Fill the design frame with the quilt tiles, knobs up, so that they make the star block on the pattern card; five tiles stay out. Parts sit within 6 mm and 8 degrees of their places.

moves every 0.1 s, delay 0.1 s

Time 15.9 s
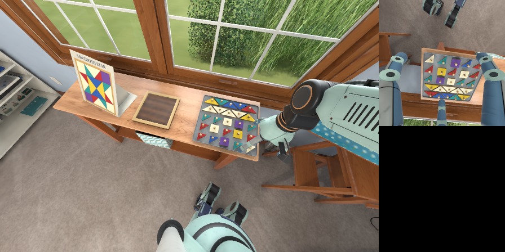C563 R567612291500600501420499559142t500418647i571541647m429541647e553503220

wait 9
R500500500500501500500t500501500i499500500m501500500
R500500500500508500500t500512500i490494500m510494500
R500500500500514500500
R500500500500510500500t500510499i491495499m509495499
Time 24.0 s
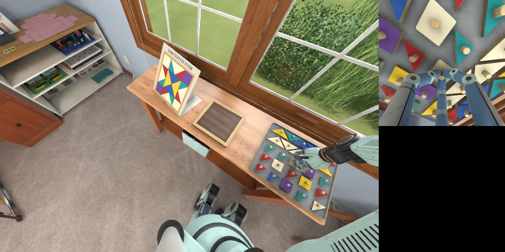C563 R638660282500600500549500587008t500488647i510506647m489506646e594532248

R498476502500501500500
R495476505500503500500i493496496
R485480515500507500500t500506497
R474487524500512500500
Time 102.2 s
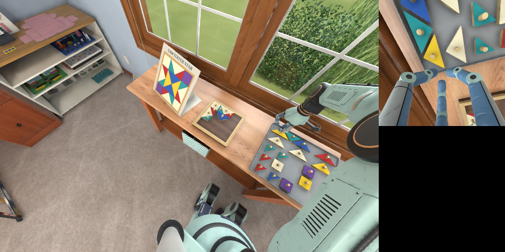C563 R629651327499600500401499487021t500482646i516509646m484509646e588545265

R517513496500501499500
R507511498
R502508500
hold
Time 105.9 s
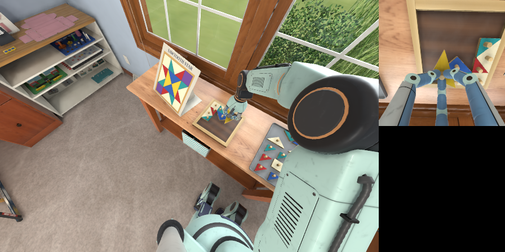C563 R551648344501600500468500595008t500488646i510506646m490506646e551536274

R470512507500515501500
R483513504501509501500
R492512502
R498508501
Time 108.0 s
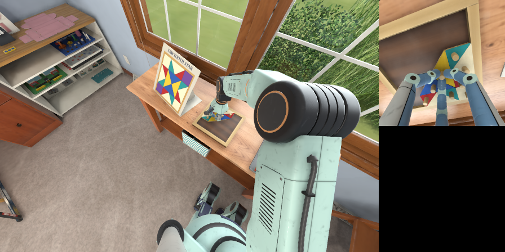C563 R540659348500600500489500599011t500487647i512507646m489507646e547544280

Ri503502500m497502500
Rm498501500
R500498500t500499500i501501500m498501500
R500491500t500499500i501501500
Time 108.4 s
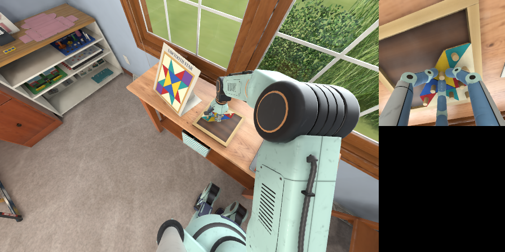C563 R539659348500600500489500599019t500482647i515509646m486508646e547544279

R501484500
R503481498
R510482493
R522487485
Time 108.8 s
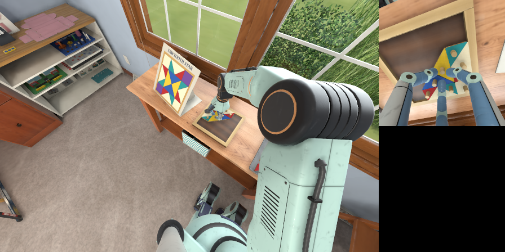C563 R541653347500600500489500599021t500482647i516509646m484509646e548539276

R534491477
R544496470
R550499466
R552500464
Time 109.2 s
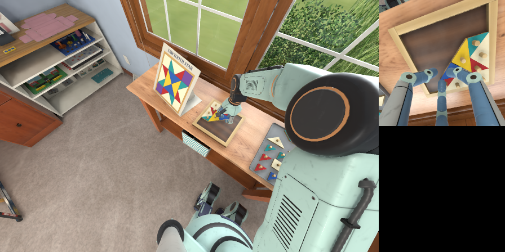C563 R557650336500600501489499599021t500482647i516509646m484509646e557531268

R553500464499499500500
R552499464
R552500464
R553500463
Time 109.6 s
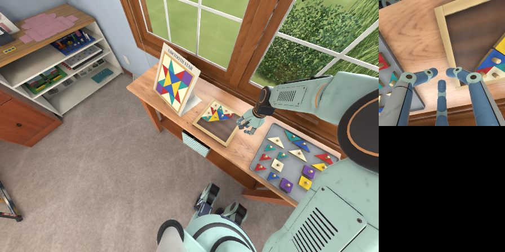C563 R580650320499600501488499599021t500482647i516509646m484509646e567526259

R553500464
R553500463
R552500463
R553500463
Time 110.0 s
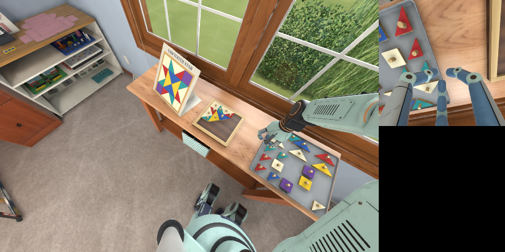C563 R604650304499600501488499599021t500482647i516509646m484509646e576524252

R554500463499499499500
R553500464
R553500464
R551500464
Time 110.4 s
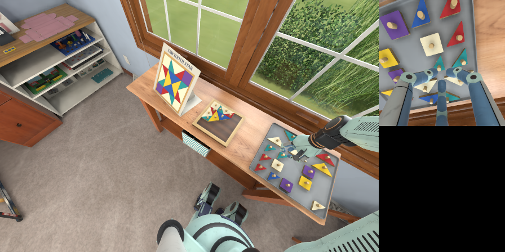C563 R628650288500600500487500599021t500482647i516509646m484509646e586525246

R549502466500499500500
R543506471
R534510477
R521513485
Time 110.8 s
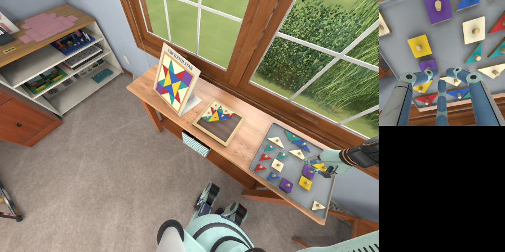C563 R648651275499600501486499599021t500482647i516509646m484509646e596530242

R511513492
R505510497
R501506500
R499503500
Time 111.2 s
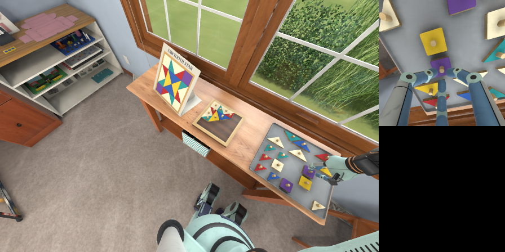C563 R653656271500600500486500599021t500482647i516509646m484509646e599533242

R499502500
hold
hold
R500505500
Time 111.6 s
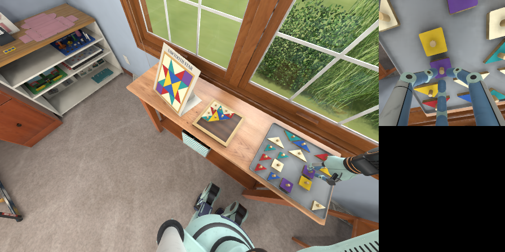C563 R653657271500600500486500599021t500482647i516509646m484509646e599533242

R500509500
R500510500t500504498i496497498m504497498
R500509500t500505500i497498500m504498500
R500506500i497498501
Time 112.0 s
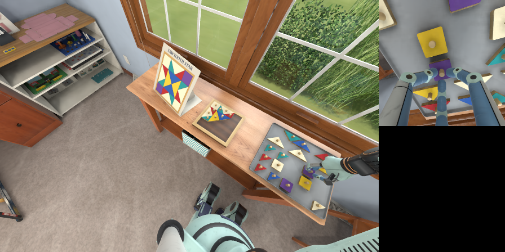C563 R653660271500600500486500599017t500484646i514508646m486508646e601535243

R500503500t500503501i498499501m502499501
Rt500504500i496498500m504498500
Rt500505500i496497500m504498500
Rt500501500i499500500m501500500
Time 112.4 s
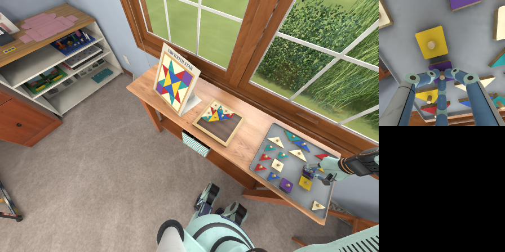C563 R653662271500600500486500599010t500488647i511507647m489507647e601536243

Rt500503498i495497497m504497497
R500499500t500506496i491495494m509494494
R500491500t500508496i490494494m510494494
R500481500i491495495m509495495
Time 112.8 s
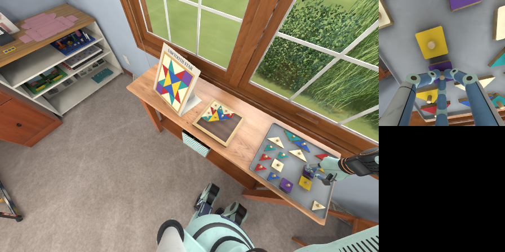C563 R652660271500600500486500599008t500489646i510506646m490506646e600535243

R498475502
R494473506
R484479515
R473487526
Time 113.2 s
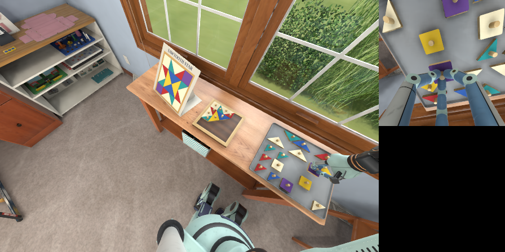C563 R649650275500600500486500599008t500489646i510506646m490506646e595529242

R462494536
R456498543
R453500545
R452500546
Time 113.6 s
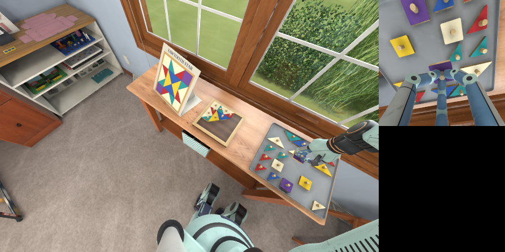C563 R630648292500600500486500599007t500489646i510506646m490506646e586526248

R452500546
R453500545500500500500
R453500545
R452500546
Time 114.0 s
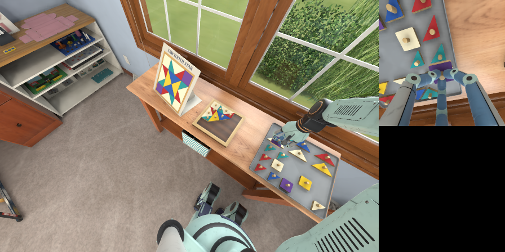C563 R609648312501600499486501599007t500489646i510506646m490506646e577528257

R452501546
R452501546
R453501545
R455501543
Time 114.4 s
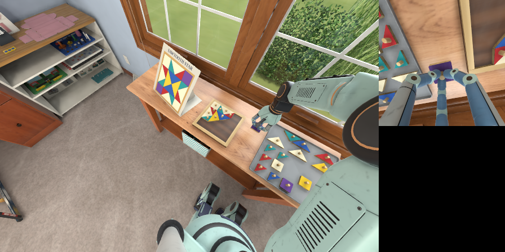C563 R587648332500600499486501599007t500489646i510506646m490506646e568533266

R460505538
R466509532
R477512522
R488514512
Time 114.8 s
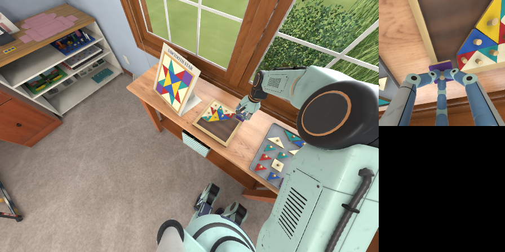C563 R573652345500600499486501599007t500489646i510506646m490506646e562541275

R495512505
R498508501
R500504499501500500500
hold
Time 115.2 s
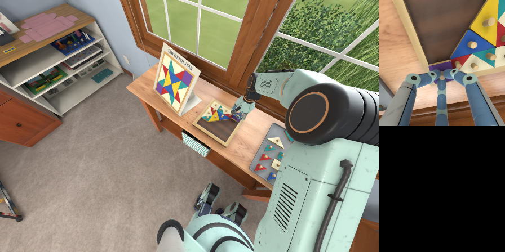C563 R571656347500600500486500599007t500489646i510506646m490506646e562543277

R501500500
hold
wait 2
R500501500500499500500
R500502500500498500500
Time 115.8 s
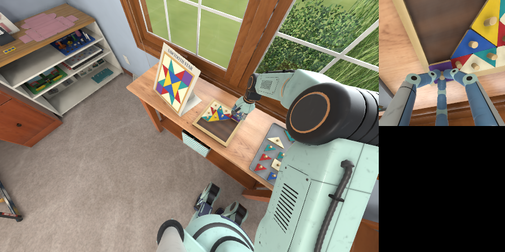C563 R571656347500600500486500599007t500489646i510506646m490506646e562543277

R500504500500498500500
R500505500
R501505500
R501505501
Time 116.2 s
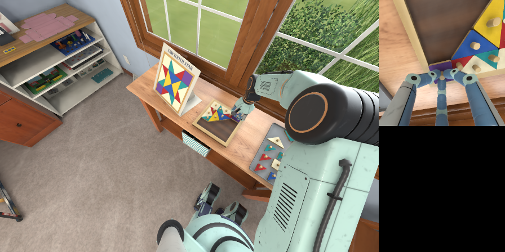C563 R571657347500600500484500599007t500489646i510506646m490506646e562544277

R501504501
R500504501
R500503500t500503498i496497498m505498498
Rt500501500i499500500m500500501
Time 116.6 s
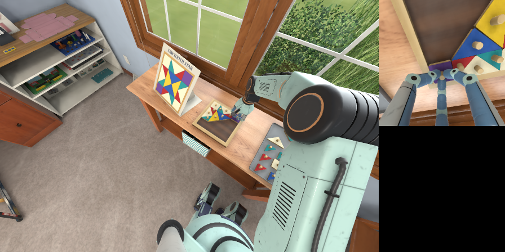C563 R572659347500600500484500599008t500489646i510506646m490506646e562546278

R501501500t500498500i502501500m498501500
Rt500496500i503502500m496502500
Rt500494499i505503499m495503499
Rt500495500i505502500m496502500
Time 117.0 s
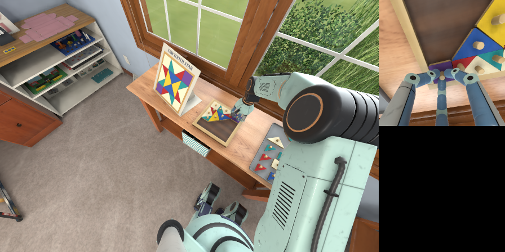C563 R572660347500600500484500599014t500486646i513508646m487507646e562546278

Ri503501500
hold
hold
hold
R500493500
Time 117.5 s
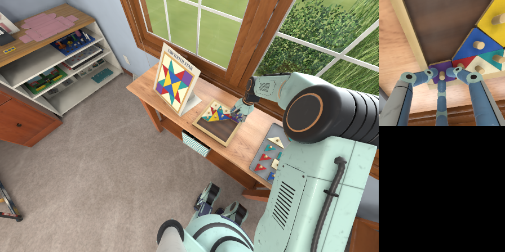C563 R572660347500600500484500599021t500482646i516509646m484509646e562546278

R500485500
R501481498
R503481493
R509485482
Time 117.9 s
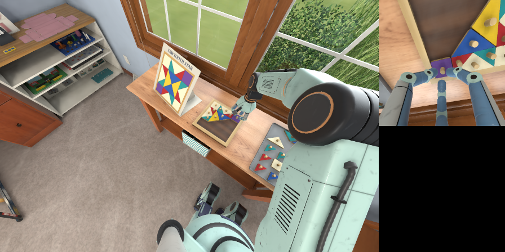C563 R573652346500600500484500599021t500482646i516509646m484509646e562541275

R516490469
R522495457
R525498450
R527500446499501500500
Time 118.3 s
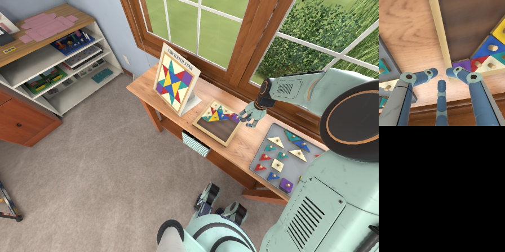C563 R582650328500600501484499599021t500482646i516509646m484509646e566530265

R527500445
R527499446
R527499446
R528500445
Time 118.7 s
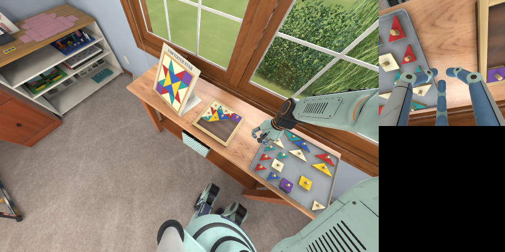C563 R594650304500600501485499599021t500482646i516509646m484509646e571521252

R528500446
R527500446
R527500445499501500500
R527500445
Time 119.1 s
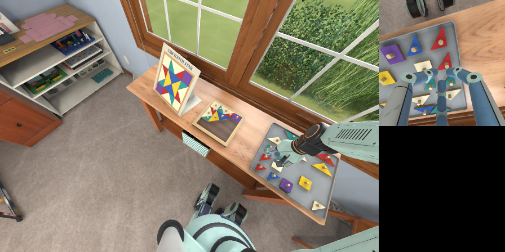C563 R606650280500600501486499599021t500482646i516509646m484509646e575516242

R527500448
R524504454
R520508462
R513512474
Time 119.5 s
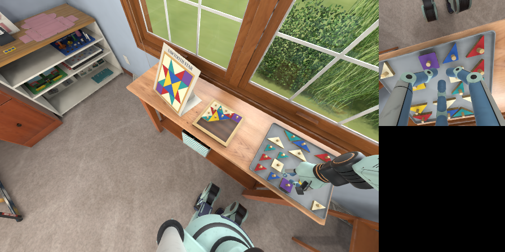C563 R617651260500600500486500599021t500482646i516509646m484509646e579515235

R507514486
R503512494
R501508498
R500504500
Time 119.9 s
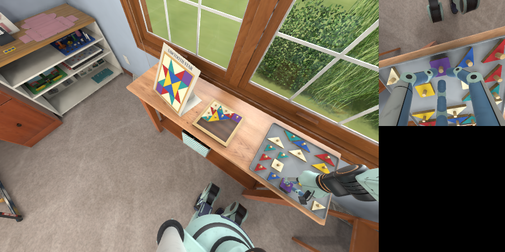C563 R619656256500600500486500599021t500482646i516509646m484509646e583518236

R500502500
hold
hold
hold
R500505500
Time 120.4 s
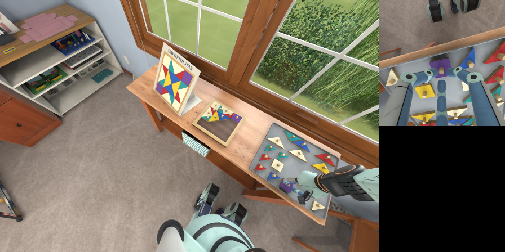C563 R619657256500600500486500599021t500482646i516509646m484509646e584518236

R501510499
R501511499t500503498i496498498m504498498
R500509500t500504500i497498500m504498500
R500506500
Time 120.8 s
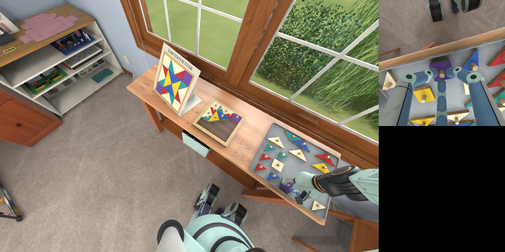C563 R619661256500600500486500599016t500484645i514508645m487508645e586520238

R500503500t500503501i498499501m502499501
Rt500504501i497499501m503498501
Rt500504500i496498500m504498500
Rt500505500i496498500m505497500
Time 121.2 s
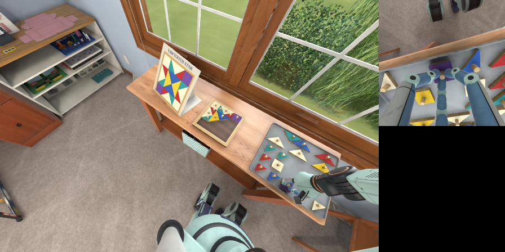C563 R619662256500600500486500599010t500488647i512507647m489506647e587521238

Rt500502499i498499499m503498499
R500499500t500505497i493496496m507496496
R500491500t500508495i490494493m511494493
R500481500i490494494
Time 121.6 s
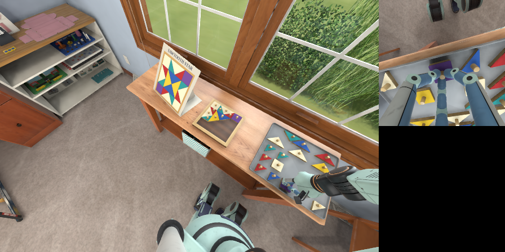C563 R619660255500600500486500599008t500489647i511506646m490506647e586520237

R498474502m509495494
R494474505
R485479513
R474487523
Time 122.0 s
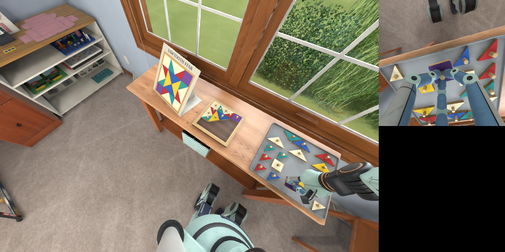C563 R616650258500600500486500599007t500489646i511506646m490506646e577514234

R464494532
R458498537
R455500539
R454500540
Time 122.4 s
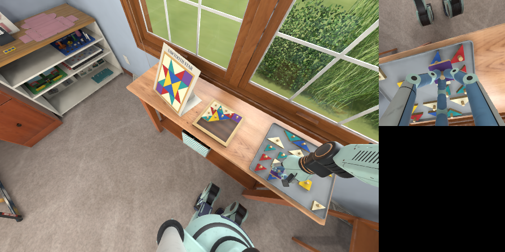C563 R598648273501600499486501599007t500489646i511506646m490506646e570512237

R453501541
R452501541
R453500541
R454500541
